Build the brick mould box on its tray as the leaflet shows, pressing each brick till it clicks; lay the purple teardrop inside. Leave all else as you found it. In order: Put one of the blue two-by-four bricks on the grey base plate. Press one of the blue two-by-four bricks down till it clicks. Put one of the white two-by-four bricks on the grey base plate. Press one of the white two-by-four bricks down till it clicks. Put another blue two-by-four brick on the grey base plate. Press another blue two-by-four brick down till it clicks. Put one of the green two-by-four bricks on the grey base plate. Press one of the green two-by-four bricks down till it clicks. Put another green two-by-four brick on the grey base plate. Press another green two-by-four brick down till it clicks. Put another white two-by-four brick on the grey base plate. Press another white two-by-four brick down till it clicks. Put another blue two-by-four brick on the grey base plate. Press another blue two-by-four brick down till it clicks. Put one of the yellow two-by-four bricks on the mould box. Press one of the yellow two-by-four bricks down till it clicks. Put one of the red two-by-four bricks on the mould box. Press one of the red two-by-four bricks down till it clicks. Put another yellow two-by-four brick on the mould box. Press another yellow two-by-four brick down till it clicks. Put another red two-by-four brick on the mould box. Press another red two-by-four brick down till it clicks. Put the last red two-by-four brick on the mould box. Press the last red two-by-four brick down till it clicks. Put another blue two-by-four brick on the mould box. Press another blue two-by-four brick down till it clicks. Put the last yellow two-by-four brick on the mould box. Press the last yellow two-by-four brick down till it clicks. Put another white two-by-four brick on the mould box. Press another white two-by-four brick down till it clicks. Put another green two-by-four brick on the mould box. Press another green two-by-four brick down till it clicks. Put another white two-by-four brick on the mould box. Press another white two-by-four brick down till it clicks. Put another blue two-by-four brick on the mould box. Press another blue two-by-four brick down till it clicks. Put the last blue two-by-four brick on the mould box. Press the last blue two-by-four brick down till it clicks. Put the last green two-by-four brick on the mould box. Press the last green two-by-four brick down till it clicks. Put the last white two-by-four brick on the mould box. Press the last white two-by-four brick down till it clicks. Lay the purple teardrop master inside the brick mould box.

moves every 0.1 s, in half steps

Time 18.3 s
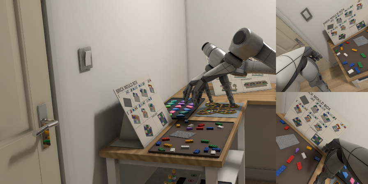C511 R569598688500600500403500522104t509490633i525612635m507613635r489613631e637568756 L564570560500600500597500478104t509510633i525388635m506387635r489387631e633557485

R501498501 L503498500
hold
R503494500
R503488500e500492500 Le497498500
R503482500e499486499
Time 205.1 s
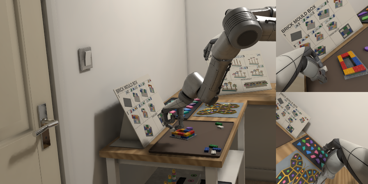C511 R607554755500600500403500522104t509490633i525612635m507613635r489613631e714501778 L532611624499600504589503454001t518462622i519436624m507453572r489455564e584508545

L515508594506522500500
L514514587506520500500
L510516568506516500500e488532548
L509516547504512502500e492522535
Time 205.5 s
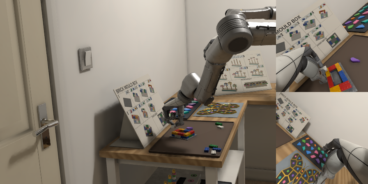C511 R607554755500600500403500522104t509490633i525612635m507613635r489613631e714500778 L535614642501600507581504442001t518462622i519436624m507453572r489455564e581513556

L507510521e495518521
L504502504e498510507
Le500506497
hold
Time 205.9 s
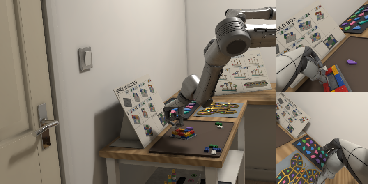C511 R607554755500600500403500522104t509490633i525612635m507613635r489613631e714501778 L535615645500600508580505440001t518462622i519436624m507453572r489455564e581515557

hold
hold
Lt500496498r500500499
L501498499t500496498
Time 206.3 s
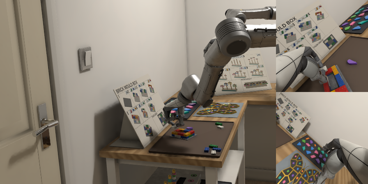C511 R607554755500600500403500522104t509490633i525612635m507613635r489613631e714500778 L535615645500600508580505440001t518462622i519436624m507453572r489455564e581515557

L501498499500500497500t500496498i501504498
L497502500496500487500t499496499
L492502500491498479500t499496499
L493498501t499496499
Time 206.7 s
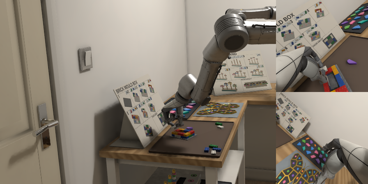C511 R607554755500600500403500522104t509490633i525612635m507613635r489613631e714500778 L535616645508599505580496440001t518462622i519436624m507453572r489455564e581510564

L497496500496498493500t499496499
L500506497492500491500t499496499
L499512499488500487500t499496499e505468586
L496510501t499496499
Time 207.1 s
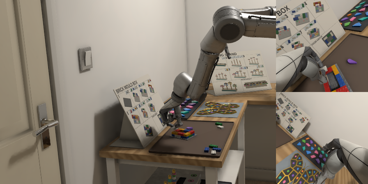C511 R607554755500600500403500522104t509490633i525612635m507613635r489613631e714500778 L534617645516599500580487441001t518462623i519436624m507453572r489455564e581504575

L501508501t499496498
L503506497t499496498m500499500
L503504494500500500500t499496498i500503499e498510504
L504502493t499496499e499510496
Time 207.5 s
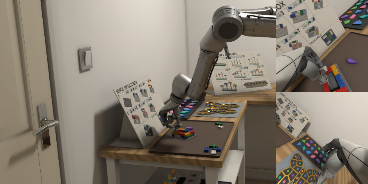C511 R607554755500600500403500522104t509490633i525612635m507613635r489613631e714500778 L534618645517599499580485441002t518462622i519436623m507452572r489455564e581504577

L507502493t499496499e497514489
L507502493t499496499e497512491
L504502490t499496499e499508493
L504502490503500503500t499496499e496520482
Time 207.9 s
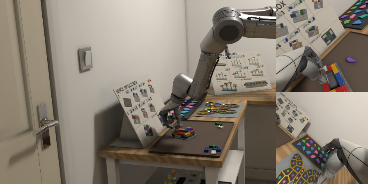C511 R607554755500600500403500522104t509490633i525612635m507613635r489613631e714500778 L534618645517599498580485441002t518462622i519436624m507452572r489455564e581506574

L504502490506500506500t499496499e495536460
L506504492510500510500t499496499
L507502493514500514500t499496498
Lt499496498
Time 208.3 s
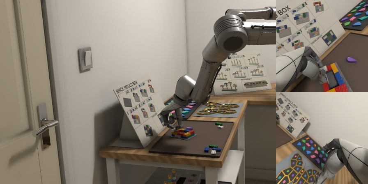C511 R607554755500600500403500522104t509490633i525612635m507613635r489613631e714501778 L535619644510599504580494441002t518462622i519436624m507452572r489455564e581514561

L504502496504500504500t499496498
Lt499497499
Lt499496499
Lt499496499
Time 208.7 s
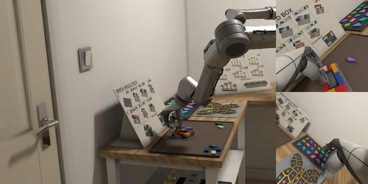C511 R607554755500600500403500522104t509490633i525612635m507613635r489613631e714501778 L535619644508599506580497441002t518462622i519436624m507452572r489455564e581517559

Lt499496499
Lt499496499
Lt499496499
Lt499497499
L503500497t499499500i500501500
L503498497t500501500i500499500
hold
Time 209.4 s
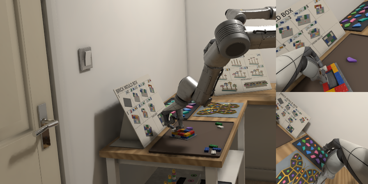C511 R607554755500600500403500522104t509490633i525612635m507613635r489613631e714501778 L535619644508599506580497441002t518462622i519435624m507452572r489455564e581516559

L501496499500500503500t500502500i500499500
L499490496494508511500i500498500
L496486493488514517500t500503500i500498500m500500502r500501502
L497488494490512512500m500501505r500501505
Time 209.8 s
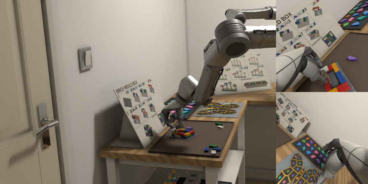C511 R607554755500600500403500522104t509490633i525612635m507613635r489613631e714501778 L534617643502600502578499437005t517464622i519433624m507452572r489456564e581516559

L500494497m500501506r500501506
Lt500501500m500501505r500500505
Lt500501500r500500503
Lt500498500i500502500m500500502r500500502
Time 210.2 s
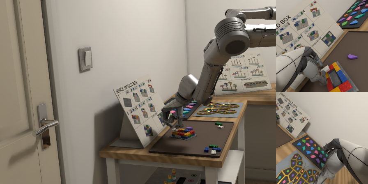C511 R607554755500600500403500522104t509490633i525612635m507613635r489613631e714501778 L534617643500600500576500435006t517466622i519433624m507454579r489456570e581515559

Lt501495500i500505500
hold
Lt501495500i501505500
Lt501495500i501505500
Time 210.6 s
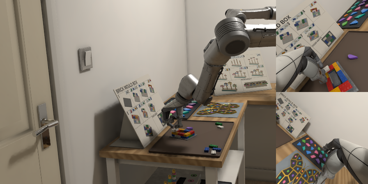C511 R607554755500600500403500522104t509490633i525612635m507613635r489613631e714501778 L534617643500600500576500435000t518461622i519437624m507454579r489456571e581515559

Lt501495500i501505500
Lt501495500i500505500
Lt500498499i500503498
L501500499t501491496i502510494m500500498r500500498
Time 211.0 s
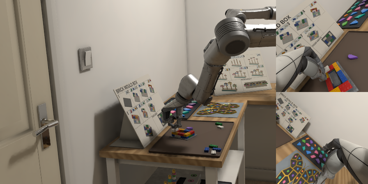C511 R607554755500600500403500522104t509490633i525612635m507613635r489613631e714501778 L534617643500600500576500435000t519456622i519442624m507453580r489456571e581515559

L501508499t501488495i502513493m500500496r500500497
L503518497t501494499i501506498r500500497
L502524496t500498500i500502500m500500497r500500497
L502530496t500494498i501505498m500500497r500500497
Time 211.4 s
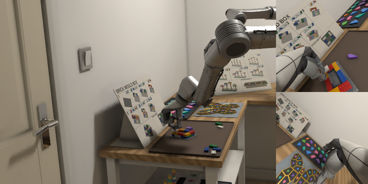C511 R607554755500600500403500522104t509490633i525612635m507613635r489613631e714501778 L534618643500600500576500435000t519455621i520444622m507453575r489456567e581517559

L502534496t501485494i502513493m500500497r500500497
L503538497t502477490i504520488m500500497r500500497
L504538496t503477490m500500497r500499497
Lt502478491m500500497r500499497
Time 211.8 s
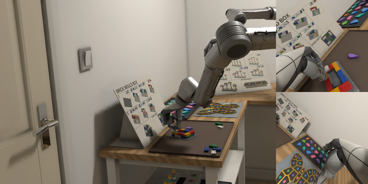C511 R607554755500600500403500522104t509490633i525612635m507613635r489613631e713501778 L533619643500600501576501435000t519455619i521446620m507453571r489456564e581518559

Lt502478492m500499497
Lt502478492r500499498
L507530496t502478491i503518490
L507512496t501485495i501510495m500500502r500500501
L507492496t499501501i499496501m500500506r500501506e500482506
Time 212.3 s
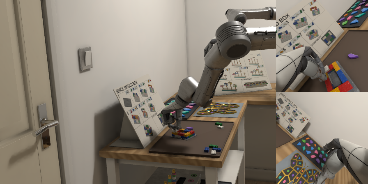C511 R607554755500600500403500522104t509490633i525612635m507613635r489613631e713501778 L533619643500600500576500435000t519455619i521446620m507452569r489455562e581518559

L506480497t498512503i498486503m500502509e501474501
L506470494499504501500t498513503i497486503m500501508r500501506e501472501
L516468482501518501500t498511502i497489502m500500506r500501505e505468485
L526472467501534501500e508466470
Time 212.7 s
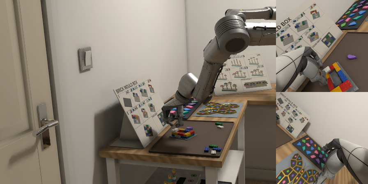C511 R607554755500600500403500522104t509490633i525612635m507613635r489613631e714500778 L534615643500600500574500433006t517466622i519433623m507454578r489456568e581512558

L537482451500548500500i499499500e511470459
L542486443499556499500
L547490439500560497500
L548492437501562499500
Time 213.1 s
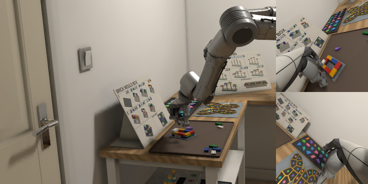C511 R607554755500600500403500522104t509490633i525612635m507613635r489613631e714501778 L542611632499600500543500410011t517469622i518430624m507453580r489457571e584505548

L548498437501562499500
L548500437500562497500
L548500437499562499500
L548502437499562499500e504492490
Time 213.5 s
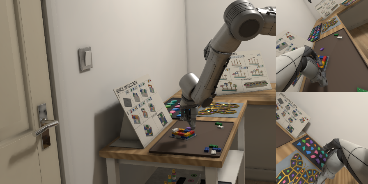C511 R607554755500600500403500522104t509490633i525612635m507613635r489613631e714501778 L552611619499600500500500400011t517469622i518430624m507453580r489457571e586501543

L547506439500560497500e503514480
L548510437500560497500e503526475
L545514440499560499500e503534475
L541518444499556499500e502538479
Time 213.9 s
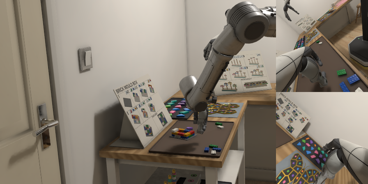C511 R607554755500600500403500522104t509490633i525612635m507613635r489613631e714501778 L561613608499600501459500409011t517469622i518430624m507453580r489457571e588504537

L532520455497544497500e499538487
L523516469497532497500e499536490
L513510482499518499500e497520500
L506504492e499508501
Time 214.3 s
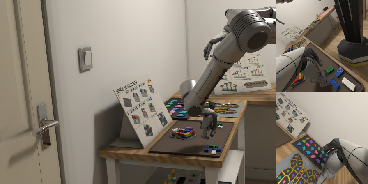C511 R607554755500600500403500522104t509490633i525612635m507613635r489613631e714501778 L566616601500600500438500421011t517469622i518430624m507453580r489457571e588510533

hold
hold
hold
L509510492500502500500e500520494
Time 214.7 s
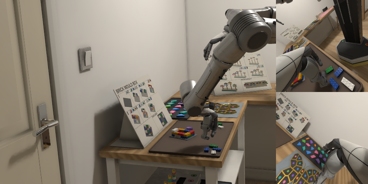C511 R607554755500600500403500522104t509490633i525612635m507613635r489613631e714501778 L566616601500600500438500422011t517469622i518430624m507453580r489457571e588510533

L516522488e503530486
L517530486500502500500e502532490
L512530489
L506524494
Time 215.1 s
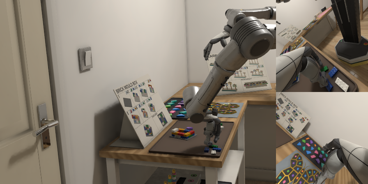C511 R607554755500600500403500522104t509490633i525612635m507613635r489613631e714501778 L569622599500600500437500422011t517469622i518430624m507453580r489457571e589515531

L503518497
L501512499
L501506499
hold
hold
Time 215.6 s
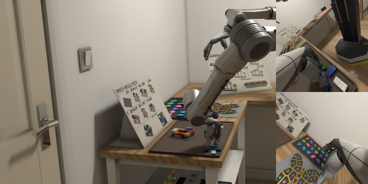C511 R607554755500600500403500522104t509490633i525612635m507613635r489613631e714501778 L569625599500600500437500422011t517468622i518430624m507453580r489457571e589517531

Lt500497500i500504500
Lt501495500i501505500
Li501505500
Lt500498500i500502500
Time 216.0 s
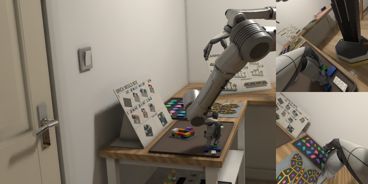C511 R607554755500600500403500522104t509490633i525612635m507613635r489613631e714501778 L569625599500600500437500422004t517464622i519435624m507453580r489457571e589517531

Lt500497499i500504499m500500498r500500499
Lt500499500i500501500m499500500r500500501
Lt500499500i500501500r500500501
Lt500496499i500503498m500500498r500499498
L503496497m500500496r500500497
L503492497r500500497
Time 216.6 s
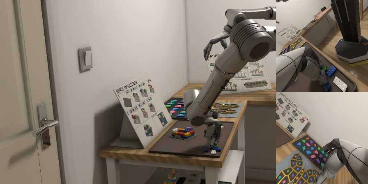C511 R607554755500600500403500522104t509490633i525612635m507613635r489613631e714501778 L569624598500600500437500422002t518463622i519437623m507453577r489456569e589517531

L501482499m500500497r500500497
L501472499i500503499m500500497r500500497
L496462507501500499500m500500497r500500497
L484456521m500500497r500499497
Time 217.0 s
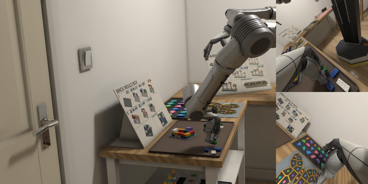C511 R607554755500600500403500522104t509490633i525612635m507613635r489613631e714501778 L568618600500600500437500422002t518463622i519437623m507453573r489456566e589513531

L468456542500500497500
L452462560499498496500
L445472572500498494500
L440482576500498494500
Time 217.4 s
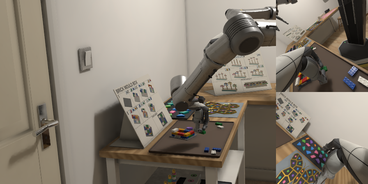C511 R607554755500600500403500522104t509490633i525612635m507613635r489613631e714501778 L558612613504600500438502422002t518463622i519437623m507453572r489455564e585512541

L440492576
L440498576500498497500
L443504574500498497500
L446512571500498497500
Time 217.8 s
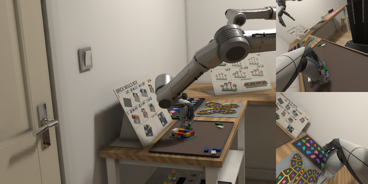C511 R607554755500600500403500522104t509490633i525612635m507613635r489613631e714501778 L546612629508600499439504421002t518463622i519437623m507453572r489455564e581520560

L455518560500498497500
L465518544
L480514525
L493506510
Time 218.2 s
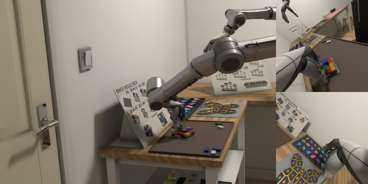C511 R607554755500600500403500522104t509490633i525612635m507613635r489613631e714501778 L539615637509600499439505421002t518463622i519437623m507453572r489455564e581532574

hold
hold
hold
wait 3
L504498496
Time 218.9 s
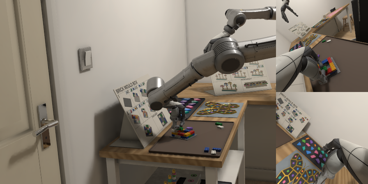C511 R607554755500600500403500522104t509490633i525612635m507613635r489613631e714501778 L539615637509600500439505421002t518463622i519437623m507453572r489455564e581532575

hold
hold
hold
L504500499493500504500
